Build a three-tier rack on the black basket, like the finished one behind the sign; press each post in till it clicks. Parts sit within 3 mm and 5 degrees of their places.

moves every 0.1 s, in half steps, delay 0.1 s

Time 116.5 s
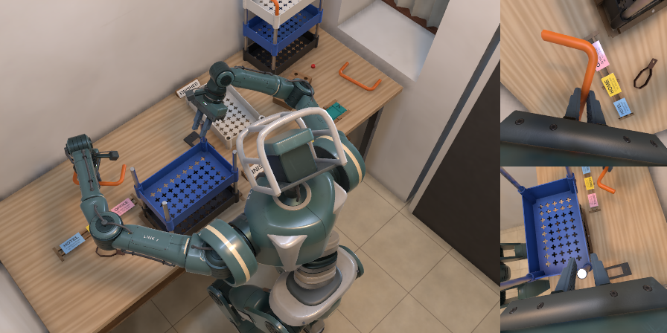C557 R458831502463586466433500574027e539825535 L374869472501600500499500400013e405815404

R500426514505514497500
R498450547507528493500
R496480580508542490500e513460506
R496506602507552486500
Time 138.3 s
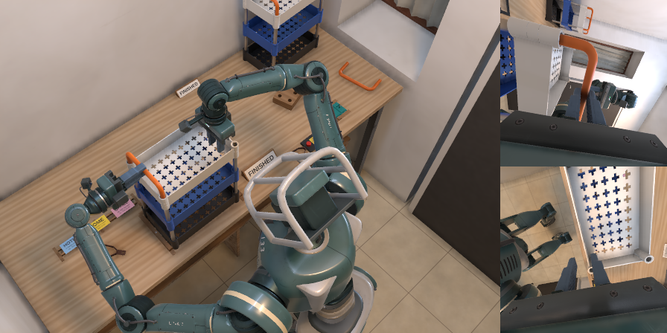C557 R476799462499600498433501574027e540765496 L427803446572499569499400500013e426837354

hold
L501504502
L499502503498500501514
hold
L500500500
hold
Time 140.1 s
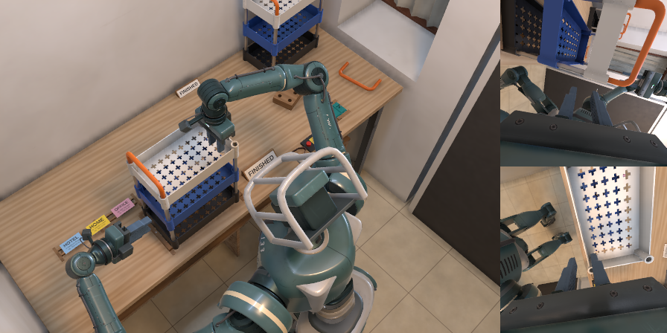C557 R476799462499600498433501574027e540766496 L431828410565534569523406525027e434839311

L538570420481496518500
L538568420481498518500
L536568421481498515500
L535568419481498515500
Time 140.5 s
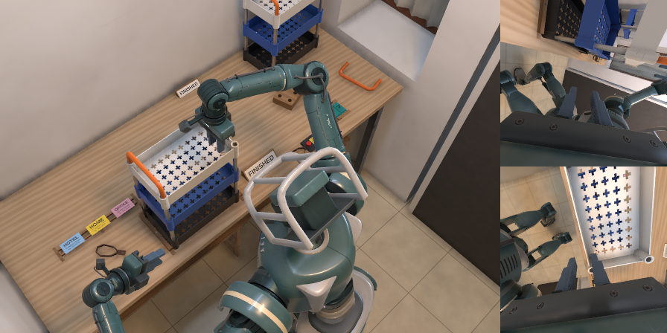C557 R476799462499600498433501574027e540766496 L440843392557551564534414538027e446829291

L537566418482498517500
L537566418481496518500
L535568419479496516500
L534568417479496516500e564408477
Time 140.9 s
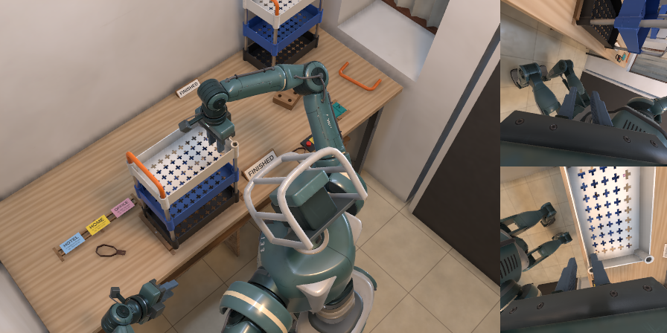C557 R476799462499600498433501574027e540766496 L448858374548566558543425551027e461805279

L534566417481496515500e560420486
L534566417481496515500e553426496
L536568416478496514500
L536566416478496514500
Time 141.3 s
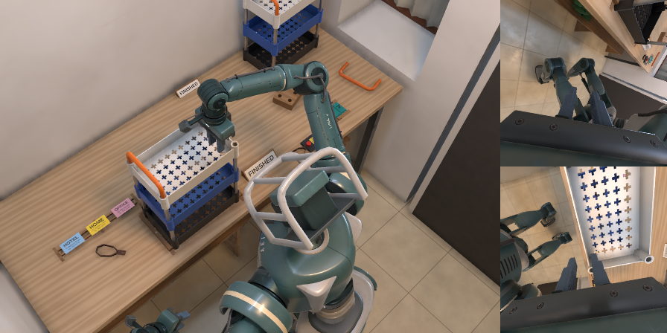C557 R476799462499600498433501574027e540766496 L455873356538579549549438562027e472789277

L534564417479498516500
L534566417479498516500
L536566416478496514500
L536564416478496514500
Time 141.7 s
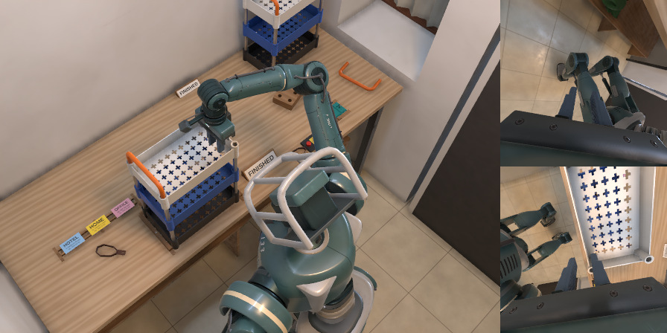C557 R476799462499600498433501574027e540766496 L463887338527589536553455571027e477780280

L532562418478496514500
L529556428482496512500
L524546438485498510500
L521540445487498509500e472508509
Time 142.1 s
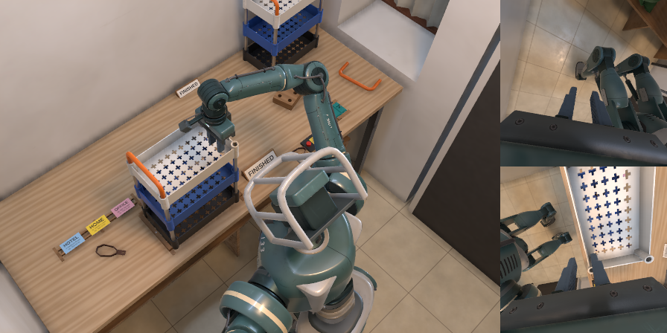C557 R476799462499600498433501574027e540766496 L470900321517596524555470578027e471778283

L523540444487498509500e501522487
L522542442485498510500
L521542441485498510500
L525550433482496512500
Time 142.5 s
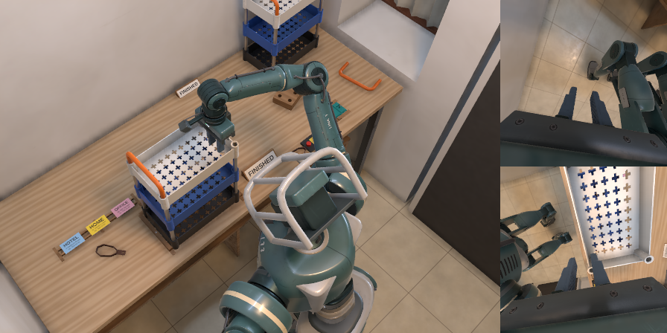C557 R476799462499600498433501574027e540766496 L475909309510598515555482582027e476785278

L528556423480496513500
L527552432483498511500
L523538448487500509500
L514520471491500504500
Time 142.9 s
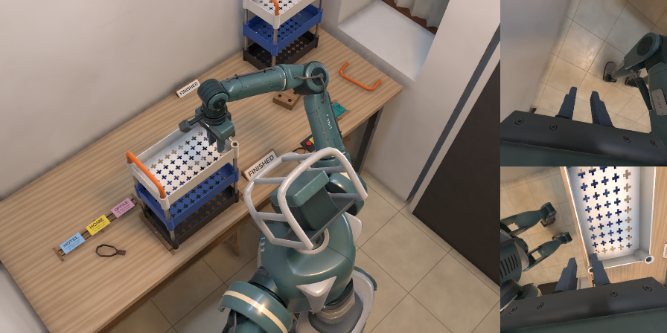C557 R476799462499600498433501574027e540766496 L481920295501600503554497584027e489795271

hold
hold
L500500500500500500500
hold
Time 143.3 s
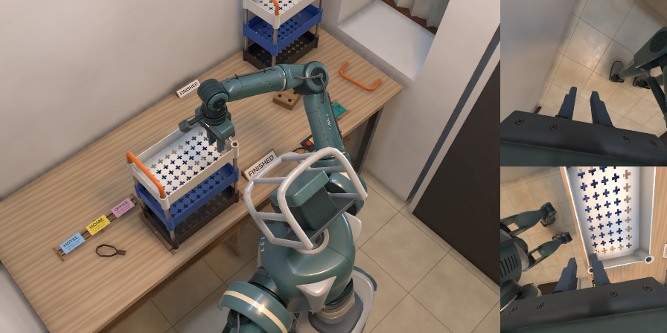C557 R476799462499600498433501574027e540766496 L482922292500600500554500584027e490796270

L500500500
B502497496
B505493489
B508487481
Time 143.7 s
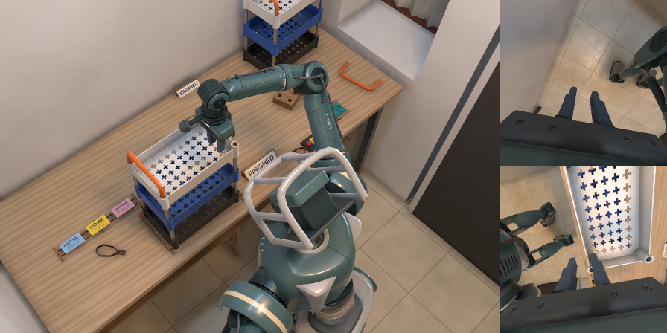C557 R477798463499600498434500575027e541766497 L481922294500600500555500584027e488796273

B510482473
B513477466
B516472460
B518469455
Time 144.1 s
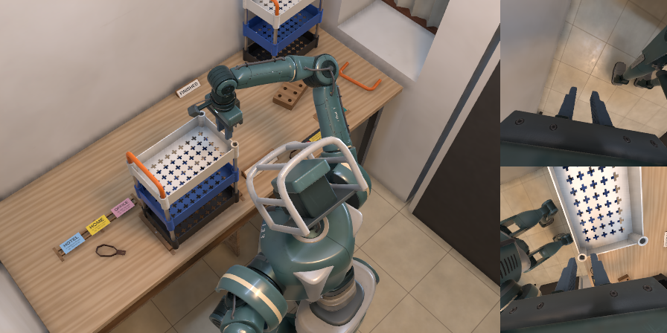C557 R484798478499600498441500580027e553766508 L474922309500600500562500579027e478796290

B519466451
B519464448
B520463447
B520463446
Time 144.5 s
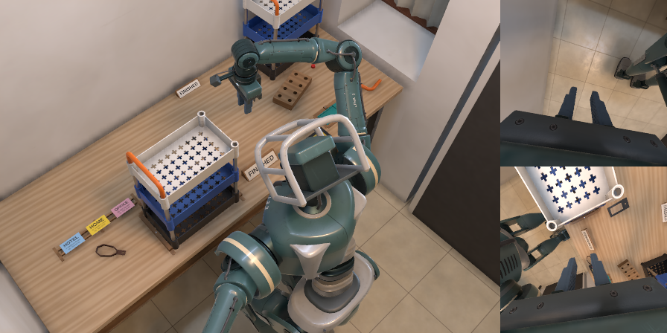C557 R500799503499600499453501589027e574766522 L465922338500600500573500568027e465796318

B520464447
B519466450
B518468454
B516471458
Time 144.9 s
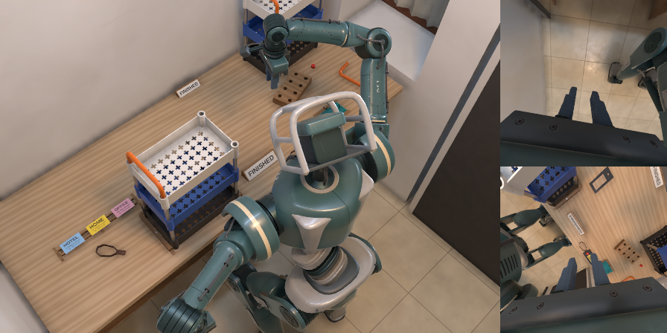C557 R521799526498600499468501595027e596766533 L460922368500600500583500556027e458796348

B514475464
B511480471
B508486478
B505491485
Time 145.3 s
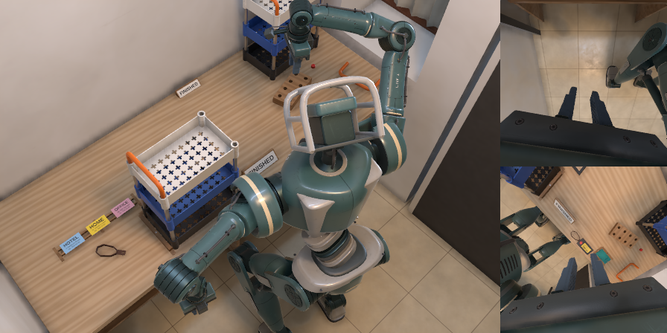C557 R537799539498600499478501598027e610766538 L459922388500600500588500547027e455796366

hold
hold
hold
hold
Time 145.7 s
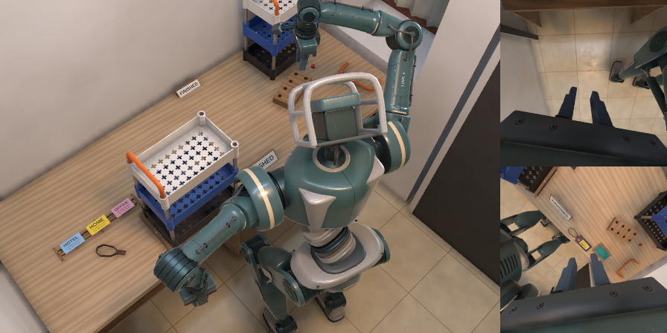C557 R539799541498600499480501598027e611766538 L459922391500600500589500546027e455796368

hold
hold
hold
R516518516500506500500
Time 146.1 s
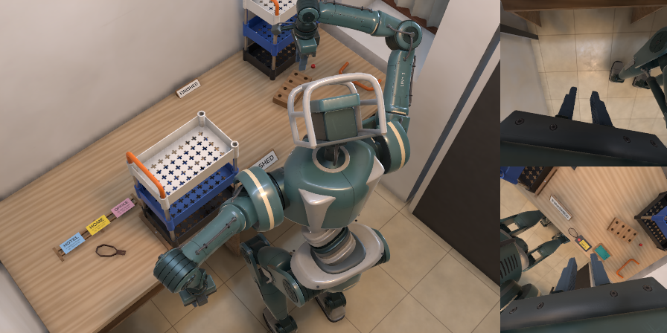C557 R539799541498600499480501598027e611766538 L459922391500600500589500546027e455796368

R532538534500512500500
R546556551500516500500
R550564558500518500500
R554566560500518500500e554538509
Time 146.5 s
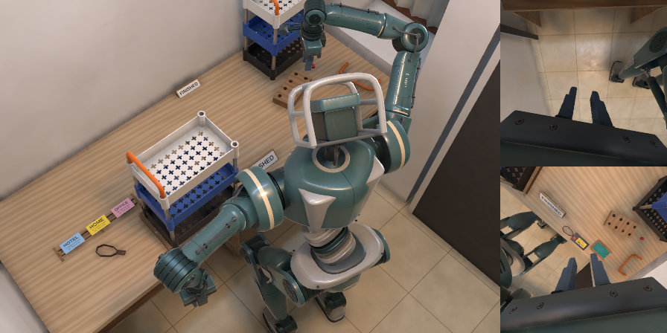C557 R548810551498600499491501600027e621773542 L459922391500600500589500546027e455796368

R557566560500520500503e552536506
R557566560502520499500e548540507
R554568560502520499500e545540506
R554568560500520500500e541540504
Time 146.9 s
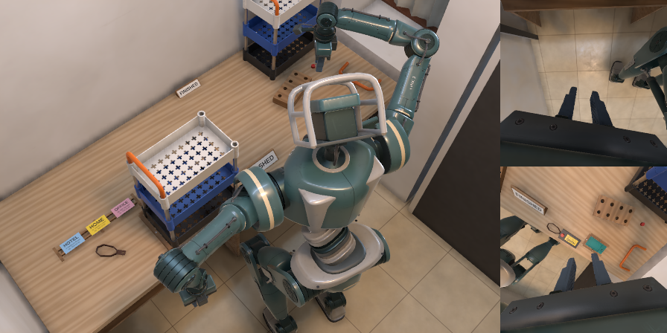C557 R560824564498600500506500600030e632781543 L459922391500600500589500546027e455796368

R554566560500520500500
R557566560502518499500
R555566562502518499500
R554566560500520500500
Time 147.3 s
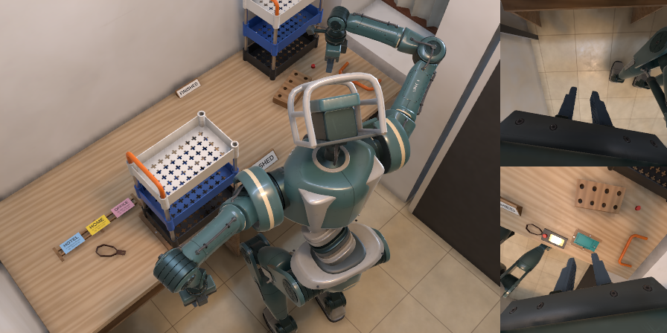C557 R572839577499600500521500598030e639790543 L459922391500600500589500546027e455796368

R554568560500520500500e519528499
R554568560502520499500
R554566560502520499500
R555566562500520500500
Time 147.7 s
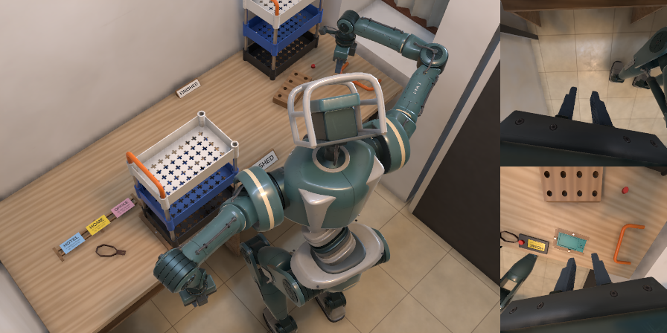C557 R584854591499600500535500594030e643797543 L459922391500600500589500546027e455796368

R555566562500520500500
R554568560502520499500
R554568560502520499500e489522512
R553568558500520500500e483520514
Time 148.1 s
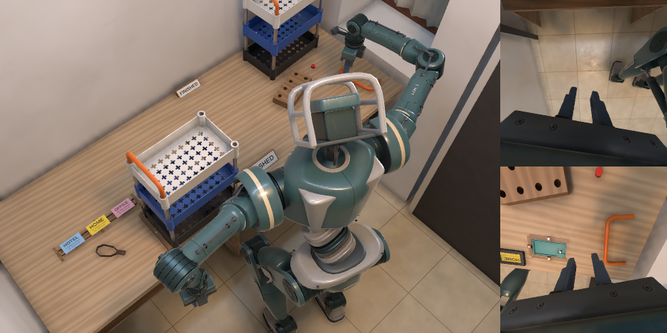C557 R597869604499600500549500587030e642803545 L459922391500600500589500546027e455796368

R548570554500518500503
R538568542502516499500
R524562529502514499500
R512540514
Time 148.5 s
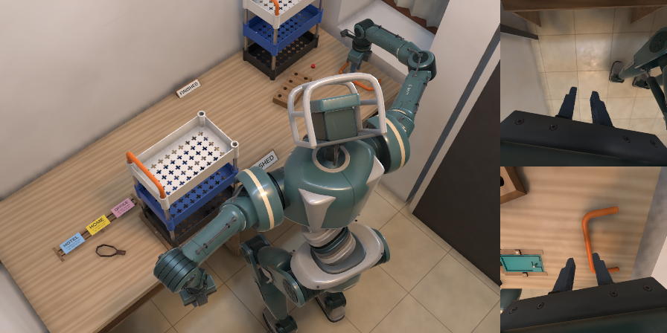C557 R606884613500600500560500580033e638809549 L459922391500600500589500546027e455796368

R502520503
R500506500
hold
hold
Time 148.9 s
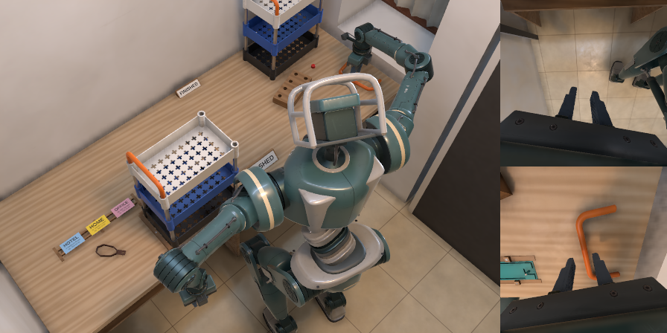C557 R606886614500600500560500580033e637810549 L459922391500600500589500546027e455796368

hold
hold
R499500498
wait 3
R504522499500502500500
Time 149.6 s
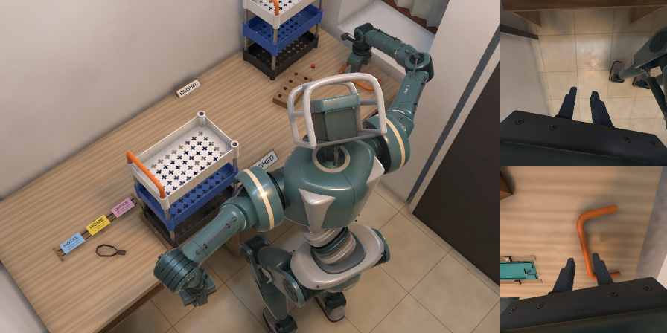C557 R606886614500600500560500580033e637810549 L459922391500600500589500546027e455796368

R507544500500504500500
R504556499
R502552499e489516505
R500536500
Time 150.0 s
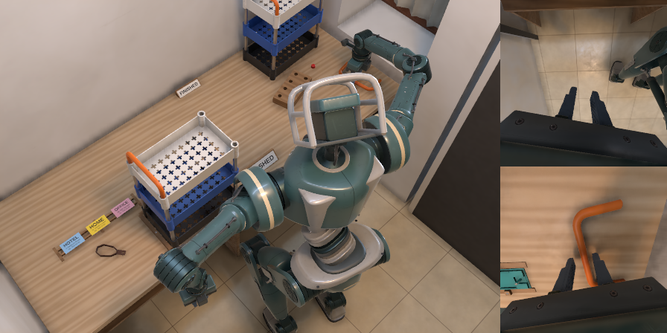C557 R607897614500600500562500578033e636815550 L459922391500600500589500546027e455796368

R498518501
R500506500
hold
hold
R500502500500502500467
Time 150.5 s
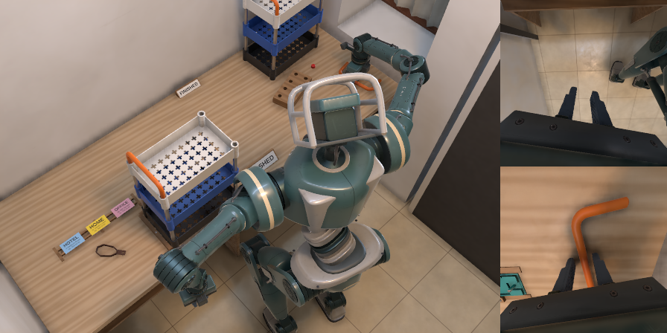C557 R607899614500600500562500579033e635815550 L459922391500600500589500546027e455796368

R500498500
hold
hold
hold
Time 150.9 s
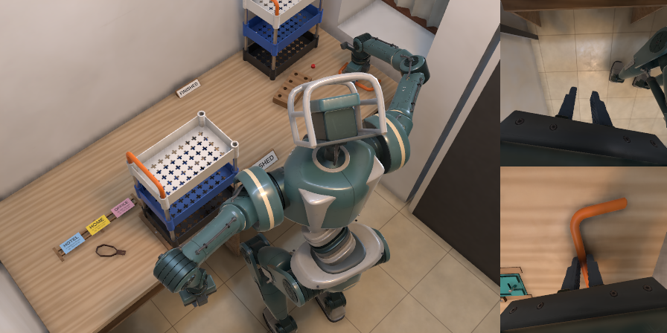C557 R607899614500600500563500578013e635815550 L459922391500600500589500546027e455796368

hold
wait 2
R500470500
R499440498498500501500
R486424486493500504500
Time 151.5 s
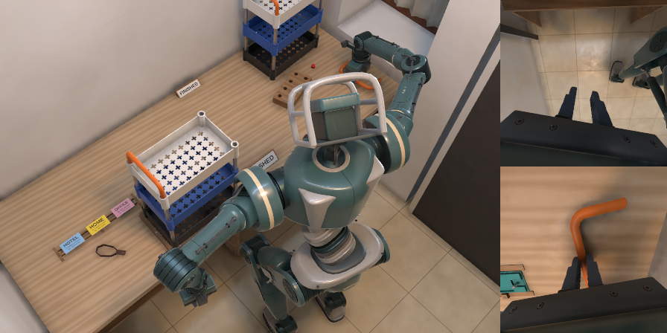C557 R607892613499600500562500578013e637813549 L459922391500600500589500546027e455796368

R468424471487502509500
R452430453482502512500e509472492
R437438438481502515500e511472491
R428446432481502515500
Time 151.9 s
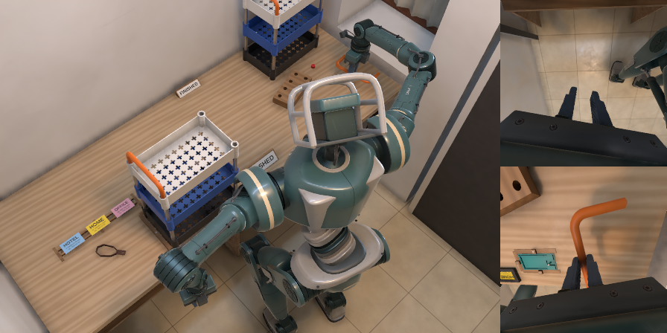C557 R597877604491599489563515577013e640807547 L459922391500600500589500546027e455796368

R427448431481502515500
R427450431481504515500
R427450431481504515500e501486497
R427450431479502516500e497488499
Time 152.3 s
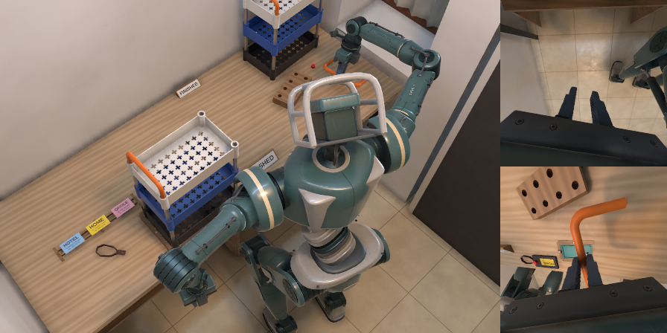C557 R581866589479595476562532572013e641804546 L459922391500600500589500546027e455796368

R426448432481502518500e497488499
R427450433482502517500
R428448432482502517500
R428448432481504515500
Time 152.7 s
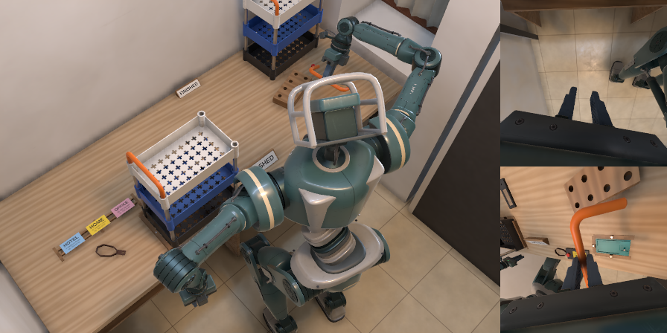C557 R565854574468587464558549566013e640802546 L459922391500600500589500546027e455796368

R428448432481504515500e488488503
R426448432482502517500e486488504
R426448432482502517500e484490506
R428448432481502518500e483492507
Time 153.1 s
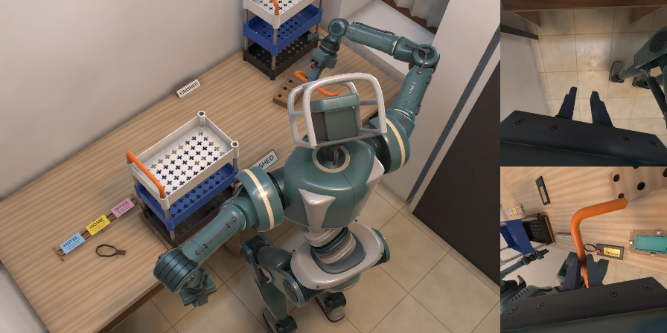C557 R549843559457577453552563557013e637799547 L459922391500600500589500546027e455796368

R430446434481502518500e483492507
R428446435483504518500e478490507
R427448433483504518500e476502511
R428446432482502517500e471522517
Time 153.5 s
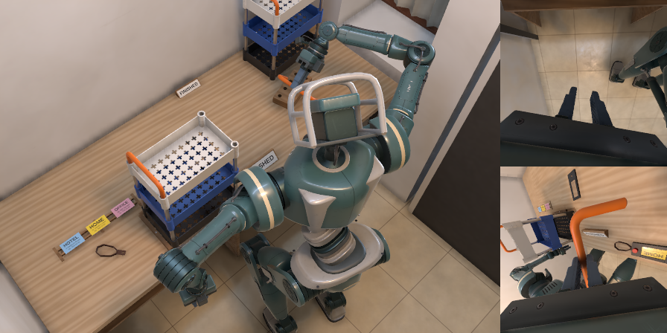C557 R533831544447564445544577546013e632798549 L459922391500600500589500546027e455796368

R428446432482502517500e466534521
R427446433482504517500e461540521
R428446435483504518500e454542521
R430446434483502518500e448544520
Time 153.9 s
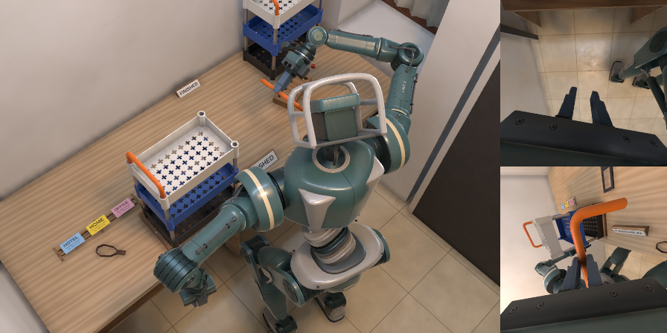C557 R517819530439550438535587535013e623806554 L459922391500600500589500546027e455796368

R430444434483502518500e443530516
R430444434483502518500e437526513
R428444435483504518500e435520510
R429446437481504518500e434506506
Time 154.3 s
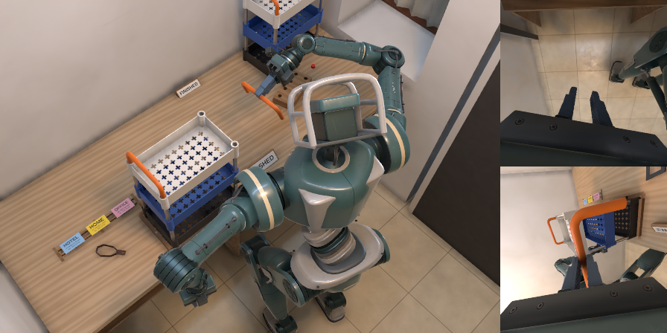C557 R502807515432533434524594523013e610812557 L459922391500600500589500546027e455796368

R431446436483502518500
R430444434483502518500
R430446434483504518500
R431448436483504518500
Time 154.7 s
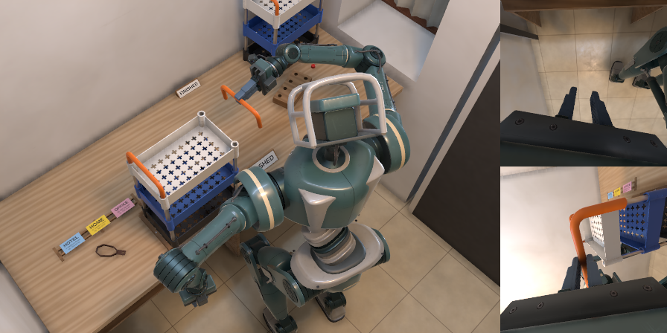C557 R486795501428515432511599510013e594811557 L459922391500600500589500546027e455796368

R435454438485504517500
R448478451487502513500e443500487
R466504467491502511500
R483514485
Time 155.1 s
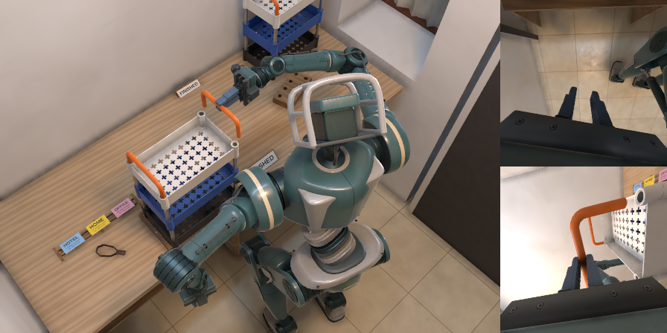C557 R475789490426501433501600500013e581812554 L459922391500600500589500546027e455796368

R495514496
hold
hold
hold
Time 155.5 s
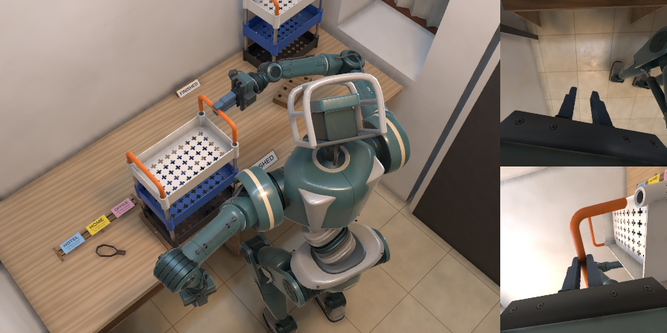C557 R474791490426500433500600500013e581813554 L459922391500600500589500546027e455796368

R502512503
R502524506498498501500
R502528506
R501528502
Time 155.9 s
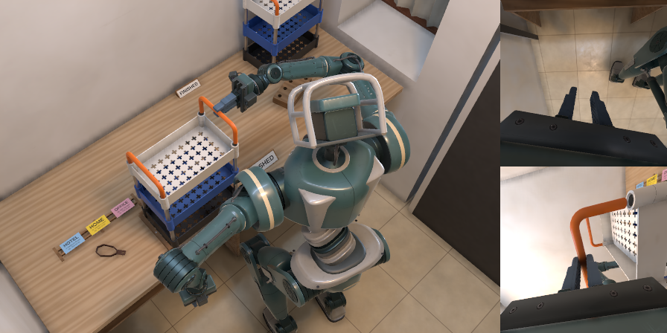C557 R474795491426499433499600499013e581818554 L459922391500600500589500546027e455796368

R502530499
R502534499
R502530499
R502528499
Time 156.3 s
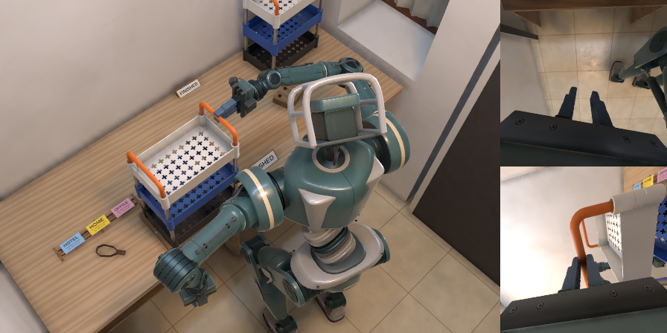C557 R474802491426499433499600499013e582823554 L459922391500600500589500546027e455796368

R502518499
hold
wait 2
R497518499
hold
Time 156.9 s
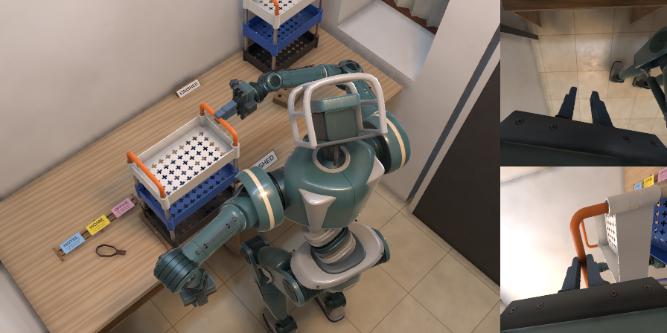C557 R474802491426497433498600498013e582824554 L459922391500600500589500546027e455796368

R494518499
hold
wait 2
R497510499
R497504499502500496514
